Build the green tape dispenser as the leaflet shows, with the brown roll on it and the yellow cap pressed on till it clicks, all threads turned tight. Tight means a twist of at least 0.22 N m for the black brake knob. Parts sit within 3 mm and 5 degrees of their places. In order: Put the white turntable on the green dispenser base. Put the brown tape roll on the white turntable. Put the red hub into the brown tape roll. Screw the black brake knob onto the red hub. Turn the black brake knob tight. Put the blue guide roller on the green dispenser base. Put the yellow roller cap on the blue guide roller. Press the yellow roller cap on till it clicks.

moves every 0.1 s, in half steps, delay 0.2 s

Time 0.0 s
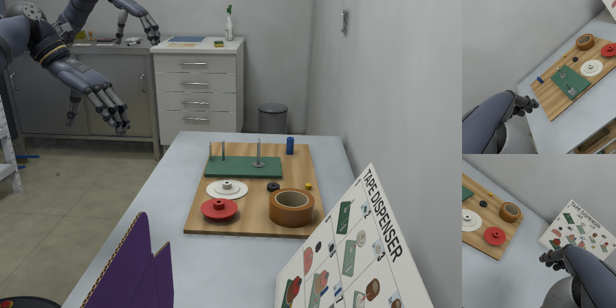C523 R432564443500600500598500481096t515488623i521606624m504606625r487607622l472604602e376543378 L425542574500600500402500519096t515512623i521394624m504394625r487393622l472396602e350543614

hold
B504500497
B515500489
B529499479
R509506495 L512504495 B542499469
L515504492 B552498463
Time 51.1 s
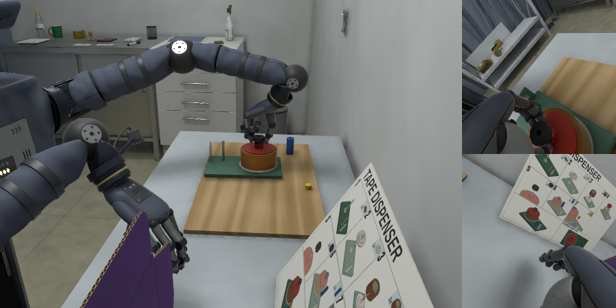C523 R465607397500600500590500457096t515488623i521606624m504606625r487607622l472604602e395586348 L519607532500600500585500447027t515473624i524431625m507431624r490460563l479461557e465546531

L500498500500612500500
L500498500500612500500t501483495m500509497r500500497l500500498
L501500501500610500500
L501500501500610500500
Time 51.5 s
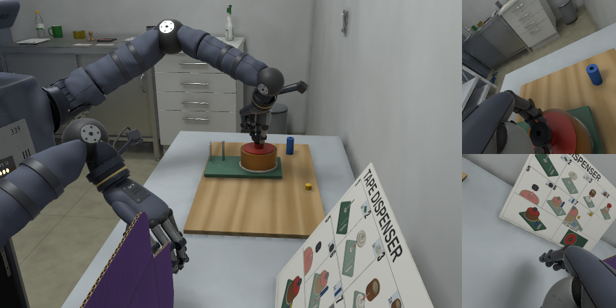C523 R465607397500600500590500457096t515488623i521606624m504606625r487607622l472604602e395586348 L519607532500600500510500400027t515474624i523432625m505432625r490460560l479460554e455532542

L500498500500612500500i499509498r500499498l500499498
L500500500500612500500
L501500501500610500500
L501500501500608500500t501481495m500507498r499499499l500499499
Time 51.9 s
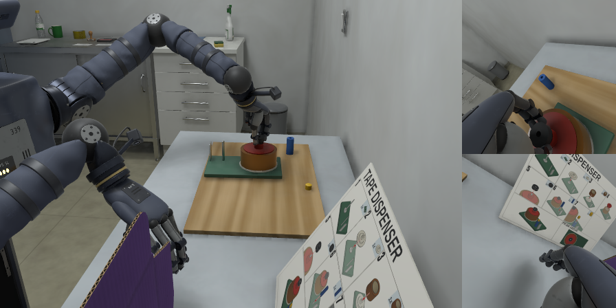C523 R465607397500600500590500457096t515488623i521606624m504606625r487607622l472604602e395586348 L519607532500600500433500426027t515475624i523433625m506432625r490459557l479459552e442534562

L503500500500604500500e444580582
L503500500500596500500
L503500500500590500500t501482495i500508498r500498499e469578543
L503500500500586500500t501483495i500507498m501505498
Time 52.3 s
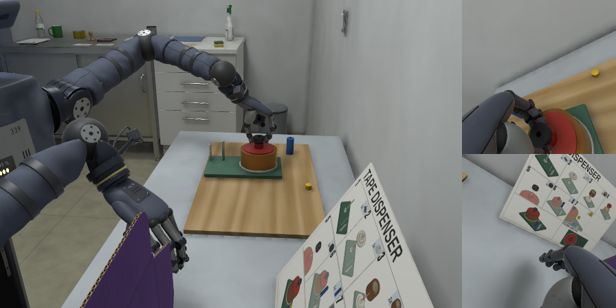C523 R465606397500600500590500457096t515488623i521606624m504606625r487607622l472604602e395586348 L519607532500600500400500494027t515475624i523433625m505433625r490459557l478458551e431550580

L503500500500584500500t501484496i500506498
L501500501499582501500i499505498
L501500501499582501500
L500500500499582501500t501481494
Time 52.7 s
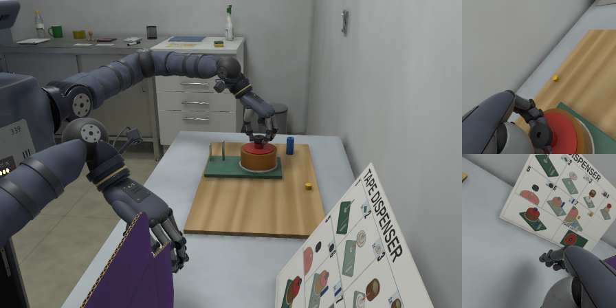C523 R465607397500600500590500457096t515488623i521606624m504606625r487607622l472604602e395586348 L519607533500600501416500554027t515476624i524434625m506433625r490457556l478458551e429562583

L500500500499584501500t500480494i499507498m499505498
L503500500500590503500m499506498
L503498497499596501500t500484496i499507499m500506498
L503498497499602501500t499494499i499504499m500503499
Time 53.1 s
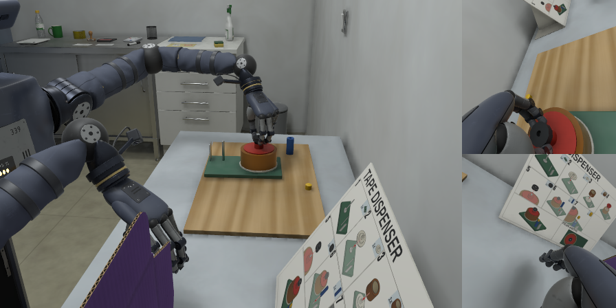C523 R465607397500600500590500457096t515488623i521606624m504606625r487607622l472604602e395586348 L519607533500600501456500590027t516474624i524432625m506432625r490457556l478458551e434557579

L502498496499602501500t500501500i499500500m501500500
L502500493499538501500t499503500i500499500m500499500
L502500496500452503500t499504500i500498500m500498500
L496498501501406501500t498503500i500497500m500496500
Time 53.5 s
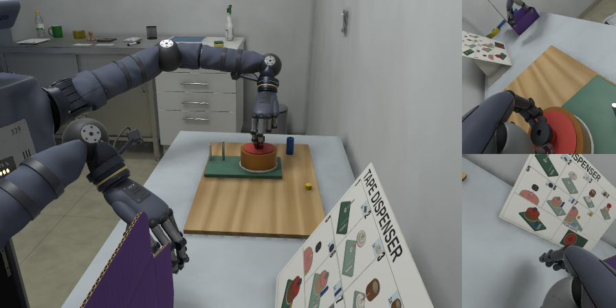C523 R465607397500600500590500457096t515488623i521606624m504606625r487607622l472604602e395586348 L520607533501600500523499597030t517476624i524431625m506431625r490457556l478458551e450551563

L496498501500400500500
L499500496497404500500
L500500494499412499500i500499500m500498500r500501502l500500502e445530546
L500498497500416500500t500501500i500499500r500502506l500501504
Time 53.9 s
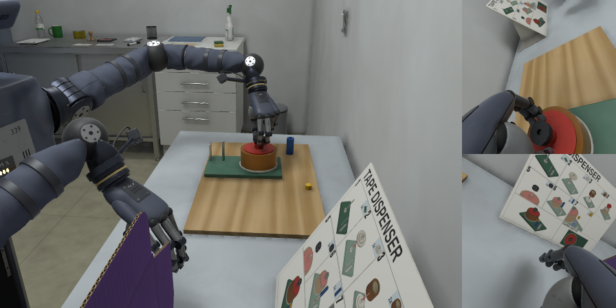C523 R465607397500600500590500457096t515488623i521606624m504606625r487607622l472604602e395586348 L519607533500600501452499588037t516479624i524428625m506427625r490457556l478458551e435556578

L500496497500418500500i500499500r500502504
L501496499499418499500r500503504l501502505
L501496501500420500500r500502504l500501503
L500498500500420500500e504446483
